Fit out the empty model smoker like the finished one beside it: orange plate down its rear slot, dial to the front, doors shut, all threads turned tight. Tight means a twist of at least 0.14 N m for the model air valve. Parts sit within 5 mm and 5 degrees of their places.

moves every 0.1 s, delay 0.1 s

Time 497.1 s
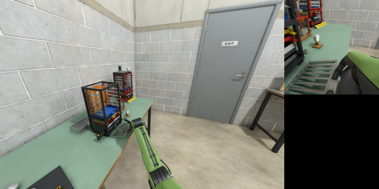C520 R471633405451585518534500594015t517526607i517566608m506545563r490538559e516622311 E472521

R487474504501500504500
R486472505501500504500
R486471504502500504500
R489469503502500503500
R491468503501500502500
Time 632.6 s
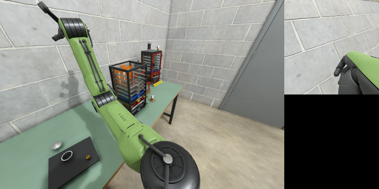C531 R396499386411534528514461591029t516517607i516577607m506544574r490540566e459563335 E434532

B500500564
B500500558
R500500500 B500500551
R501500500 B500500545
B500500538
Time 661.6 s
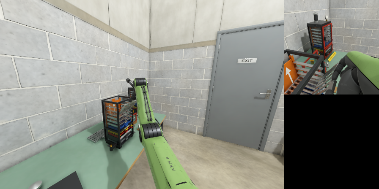C511 R476551428449582525543498590015t519526607i518566609m506545563r490537559e505565342 E457512

R506507496499501498500
R509510494498500496500
R512514493497500494500
R512517493496500494500
R510519495496500494500
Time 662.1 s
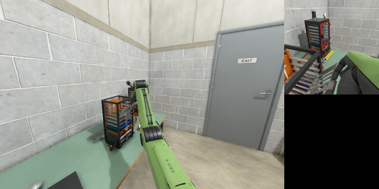C511 R480556426454585524544498590015t519526607i518566609m506545563r490537559e507569343 E457512

R508518496497500495500
R505513497498500496500
hold
hold
hold
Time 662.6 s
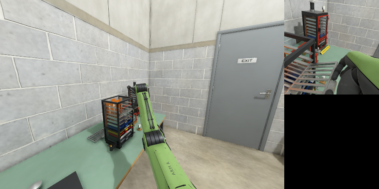C511 R484563424460589520544499590015t519526607i518566609m506545563r490537559e509574343 E457512

R500508500499499498500
R499516501499499497500
R496521503499499497500
R493519504
R490516505500500500500
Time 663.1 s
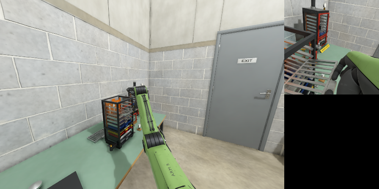C511 R483568424463591519543498590015t519526607i518566609m506545563r490537559e509577343 E457512

R488513506501500502500
R485510508502500503500
R484508508502500503500
R484506508502500504500
R484504508502500504500
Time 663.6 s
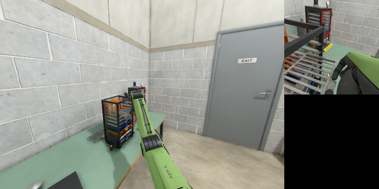C511 R477575428460589520542498591015t519526607i518566609m506545563r490537559e507580342 E457512

R484502508503500504500
R484502507503500505500
R485501507503500505500
R485500508503500505500
R485501508503500505500
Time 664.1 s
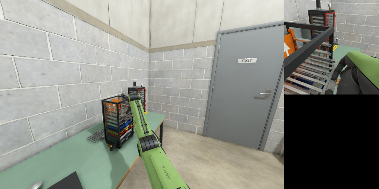C511 R468576432453585524543498590015t519526607i518566609m506545563r490537559e503579341 E457512

R485501507502500505500
R486501507502500505500
R487502507502500504500
R491502505502500503500
hold
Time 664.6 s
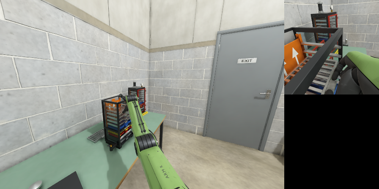C511 R461576436446580527543498590015t519526607i518566609m506545563r490537559e500577341 E457512

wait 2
Rt500509497i501491496
Rt501500500i500499500
Rt500498500i500501500
Rt500497501i500503500
Rt499495500i500505500
Rt499493500i499509499m500499503r500501502
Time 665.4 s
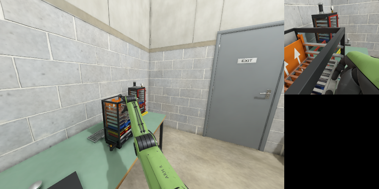C511 R460577436446579528543497590017t519524607i518567609m506545563r490537559e500577340 E457512

Rt498494499i499508499m500499507r500501504
Rt498497499i498505499m500498507r500501504
Rm500500506r500502504
Rm500500505r500502503
hold
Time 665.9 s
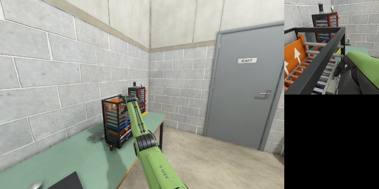C511 R460577436446579528543497590027t517517606i516576608m506543570r490539563e500577340 E457512

Rr500500501
Rr500500501
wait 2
R507499496500501499500
R515498492500502498500
R522496489500503497500
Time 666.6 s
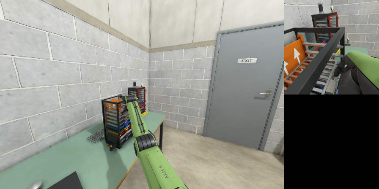C511 R461577436446579528543497590028t516517606i516576608m506543574r490540566e500578341 E457512

R525493487500504496500
R524492486500503497500
R519493488499503497500
R511496493
hold
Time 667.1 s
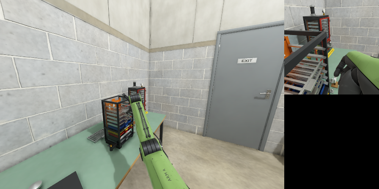C511 R472574430452582532549495587028t516517606i516576608m506543574r490540566e506584341 E457512

hold
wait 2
E499502
E483518
E456544
E430569
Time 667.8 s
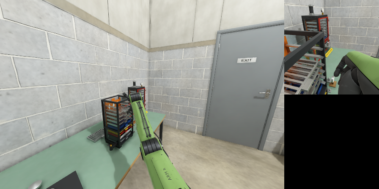C512 R471573429453583531548495588028t516517606i516576608m506543574r490540566e506584341 E456512

E422578
E437563
hold
hold
hold
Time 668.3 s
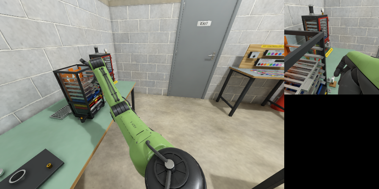C530 R409566411446583514518495598028t516517606i516576608m506543574r490540566e469576339 E438531

hold
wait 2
R500498500501500500500t500499500i500501500
R500489499503500502500
R501478498505500504500
R502464496508500507500
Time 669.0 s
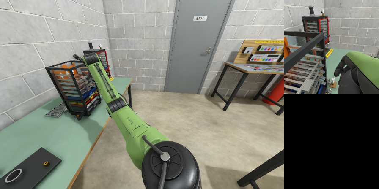C531 R406564410444582514516493598028t516517607i516577608m506543574r490540566e467576338 E436532

R503455493510499508500
R504450491511499509500
R505449490511499510500
R507449488512499510500
R508449486512499510500
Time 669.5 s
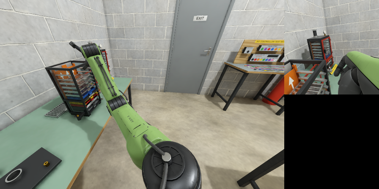C531 R407541407433570526517480596029t516517607i516577608m506543574r490540566e468573339 E436532

R510451485512499510500
R511452483511499510500
R513453482512499509500
R514454480512499509500
R515457479511499509500
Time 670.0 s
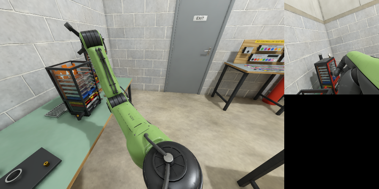C531 R412515399422550538520463591029t516517607i516577608m506543574r490540566e468569340 E436532

R515460480510499509500
R513468483509499507500
R509478487506500505500
R504489493503500503500
R501496498
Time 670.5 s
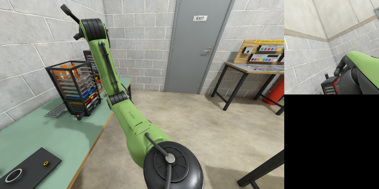C531 R419497391416533544525452584029t516517607i516577608m506543574r490540566e468566341 E436532

hold
hold
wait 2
B500500498
B500500489
B500500477
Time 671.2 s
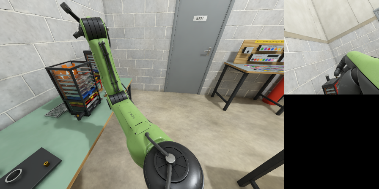C531 R419496390416531544526451583029t516517607i516577608m506543574r490540566e469566341 E436532

B500500463
R502499500 B500500452
R502499500 B500500441
B500500433
B500500426
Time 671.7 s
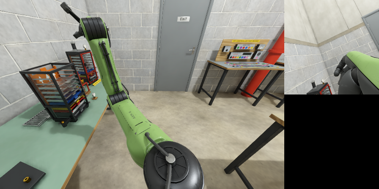C531 R420496390416531544526451583029t516517607i516577608m506543574r490540566e469566341 E436532

R501500500 B500500421
B500500418
B500500417
B500500419
B500500422
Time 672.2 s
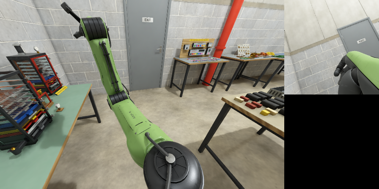C531 R420496390416531545526451583029t516517607i516577608m506543574r490540566e469566341 E436532

B500500427
B500500434
B500500444
B500500454
R499500499 B500500466
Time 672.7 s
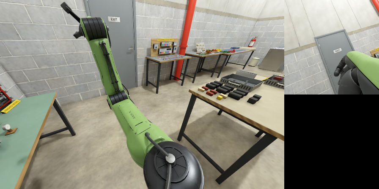C531 R420496390416531544526451583029t516517607i516577608m506543574r490540566e469566341 E436532

B500500478
R498500499 B500500491
R498500499
hold
hold
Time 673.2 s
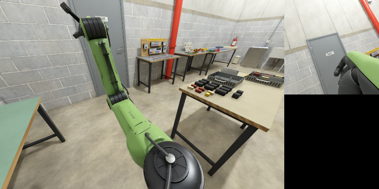C531 R419496390416531544526451583029t516517607i516577608m506543574r490540566e468566341 E436532

hold
B501500500
B508500499
B522500498
B538500497
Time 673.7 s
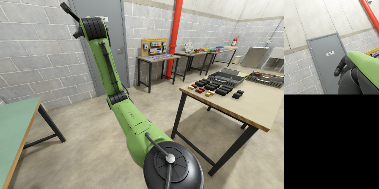C531 R419496390416531544526451583029t516517607i516577608m506543574r490540566e468566341 E436532

B551500496
B559500495
B561500495
B558500495
B550500496
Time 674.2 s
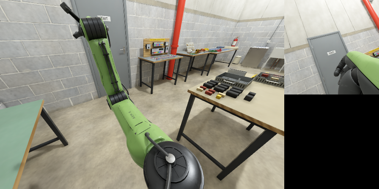C531 R419496390416531544526451583029t516517607i516577608m506543574r490540566e469566341 E436532

B538500496
B522500498
B508500500
B500500506
R502498498 B498500513
